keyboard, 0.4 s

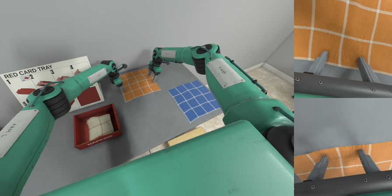R 37 643 692, -24 97 -11, 41 0 -91, 71. L -183 643 596, 24 97 11, 41 0 -91, 71. Base. Head -19 53. Camera 1519, 0 80 60, 100 0 0

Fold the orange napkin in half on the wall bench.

R> r9 L> a1 r9
